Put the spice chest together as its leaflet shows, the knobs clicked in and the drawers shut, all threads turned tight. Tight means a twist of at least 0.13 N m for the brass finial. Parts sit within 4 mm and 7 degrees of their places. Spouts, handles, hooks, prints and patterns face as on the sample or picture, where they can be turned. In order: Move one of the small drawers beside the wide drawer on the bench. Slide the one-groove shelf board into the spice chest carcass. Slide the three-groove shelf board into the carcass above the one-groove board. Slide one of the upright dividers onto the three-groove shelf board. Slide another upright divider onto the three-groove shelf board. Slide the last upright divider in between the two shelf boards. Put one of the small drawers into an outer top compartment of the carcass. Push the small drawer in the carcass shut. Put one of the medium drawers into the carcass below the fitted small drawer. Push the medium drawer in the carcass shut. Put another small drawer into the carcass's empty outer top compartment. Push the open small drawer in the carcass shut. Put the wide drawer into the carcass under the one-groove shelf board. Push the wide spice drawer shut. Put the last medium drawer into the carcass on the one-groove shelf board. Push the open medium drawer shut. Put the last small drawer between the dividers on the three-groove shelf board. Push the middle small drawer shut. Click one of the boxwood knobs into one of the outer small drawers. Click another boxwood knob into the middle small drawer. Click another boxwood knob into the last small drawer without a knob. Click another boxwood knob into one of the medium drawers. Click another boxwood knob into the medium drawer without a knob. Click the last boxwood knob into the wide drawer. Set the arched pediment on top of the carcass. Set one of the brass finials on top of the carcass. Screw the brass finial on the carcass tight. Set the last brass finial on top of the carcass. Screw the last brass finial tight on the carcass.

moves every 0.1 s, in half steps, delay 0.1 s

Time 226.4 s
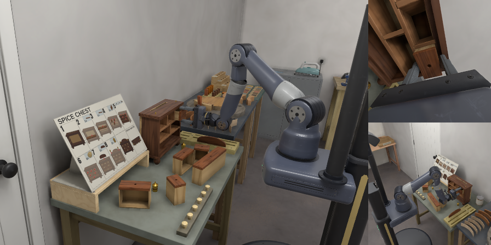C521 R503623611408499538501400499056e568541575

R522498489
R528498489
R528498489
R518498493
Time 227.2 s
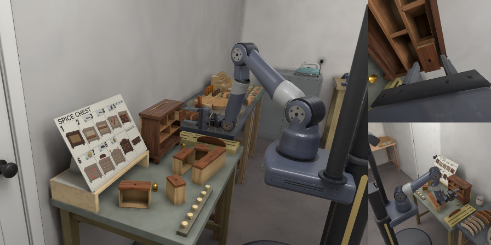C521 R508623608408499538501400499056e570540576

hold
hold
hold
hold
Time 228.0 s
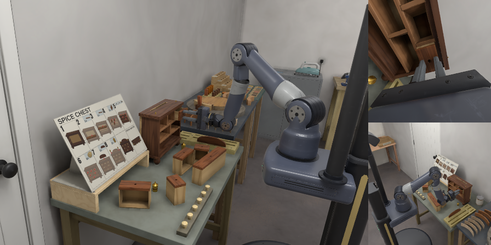C521 R506623609408499538501400499023e569540576

R468498513
R478500509
R486500504
R492500502
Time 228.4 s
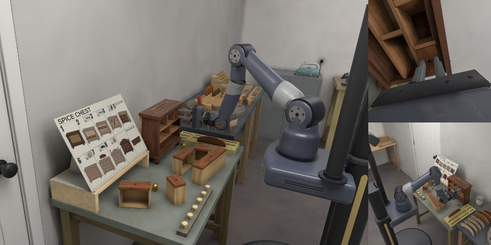C521 R500623611408499538501400499023e567541575

R494498502
hold
hold
R514500492
R531502481498502494504
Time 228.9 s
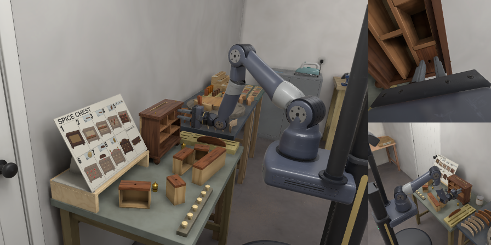C521 R500623612408499538501400500024e567541574

R531508463487506476500
R518514447477508459506
R508518436472510449500
R506520432472510447506
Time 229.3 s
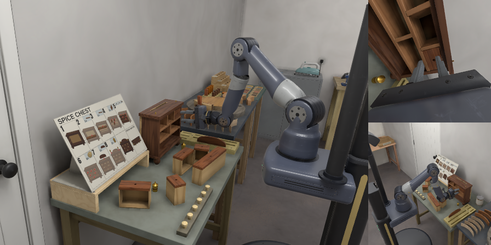C521 R505625604411518541484402509033e568532568

R505520428470510449500
R505518430470510451506
R505518428472506451500
R505516430476500453506
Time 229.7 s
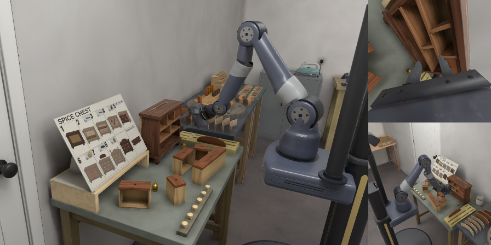C521 R505630590429558539451419531045e570516550

R504512448485496465500
R503508462489494474500
R503506474491496480500
R505504478495496482500
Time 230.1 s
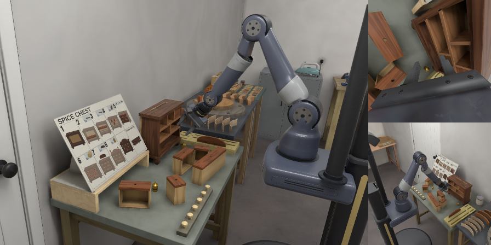C521 R506632578446578530432438539051e571511541

R505504478495496482500
R503504474495498482506
R502508458489498472500
R508510436478500457512
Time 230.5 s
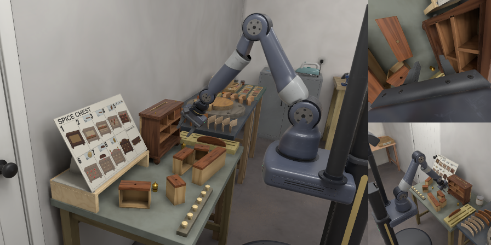C521 R507633572458587525422451539051e571510538

R509514424470504449500
R509520426466510451500
R508526444473510465500
R505530472485506483500
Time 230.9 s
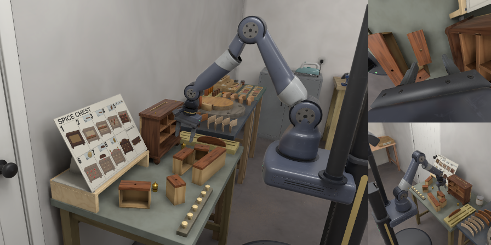C521 R508637558491599507413489548063e564514534

R504524492496502494500
R502516498498500498500
R502506500
hold
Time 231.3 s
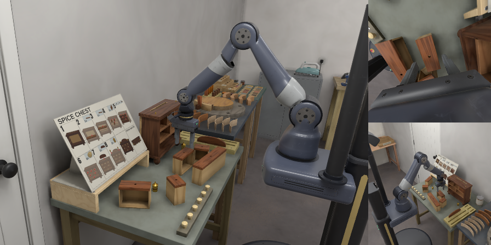C521 R508642554500600501414499550063e560518535

R502500502
hold
R502500500
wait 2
R502510502
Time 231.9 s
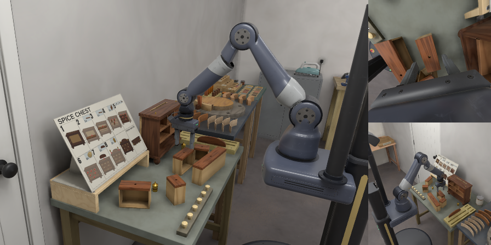C521 R509643554500600500414499550063e559519535

R502530502500500500497
R502544502
R504546502
R502538502
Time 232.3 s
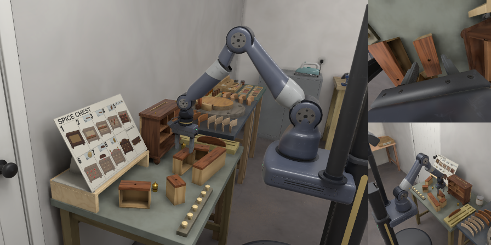C521 R509650554500600500414500550060e556522537

R502530500
R502518500
hold
hold
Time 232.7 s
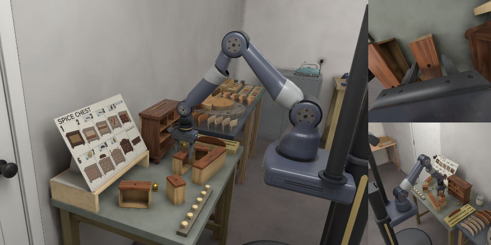C521 R509656554500600500414500550060e553526538

R502498500500500500475
hold
hold
hold
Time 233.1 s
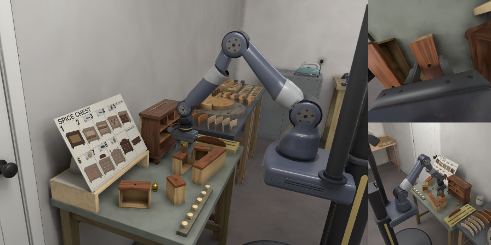C521 R509656554500600500414500550047e553526538

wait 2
R502474500498502502500
R504450500494508502500
R506444504482526505500
R506454506470544505500
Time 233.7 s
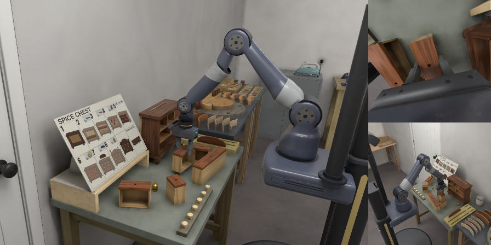C521 R509652554499600499414499552047e556523538

R506456510462554507500
R506458510460554509500
R506460510458552509500
R504460510456552512500
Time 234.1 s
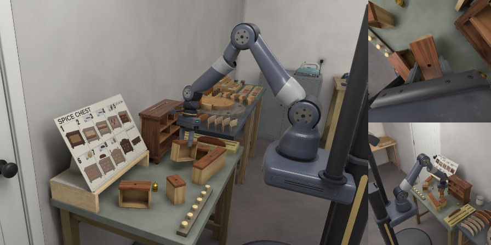C521 R510641556489596475440514578047e563519545

R504458512456552512500
R504460512454552512500
R502460514454552514500
R503462518455550516500
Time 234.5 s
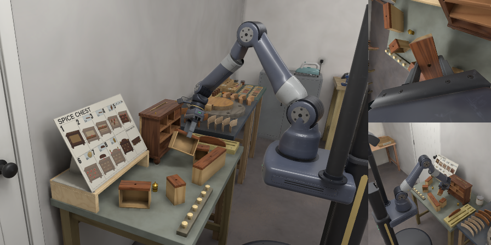C521 R511634558470584455467535588047e571518554

R505464520453548518500
R507468522455548518500
R507470528455550518500
R509476534455550518500
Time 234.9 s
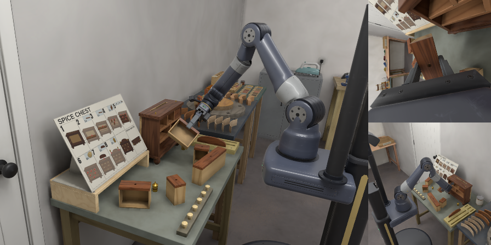C521 R512625563439558446496566575047e577519562

R513494542455550518500
R516512549457550516500
R518526555457552518500
R520532555459554517500
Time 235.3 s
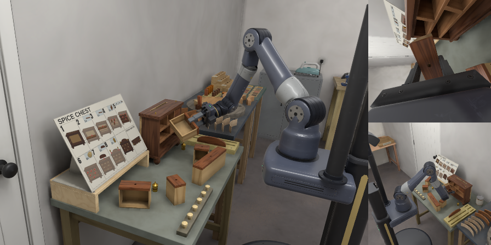C521 R514624572415532459511588547047e580525572

R518532555461556519500
R518530553467556519500
R518532557471560519500
R520532557477562519500
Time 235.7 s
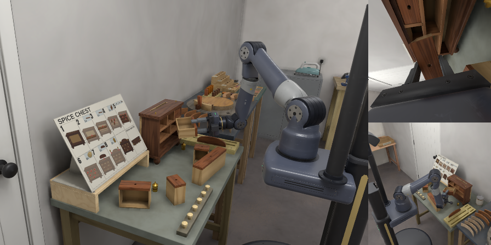C521 R518631584401511492510598514047e579540583

R514530554489556514500
R504526550496548510500
R489512534498530508500
R479502519500512504500
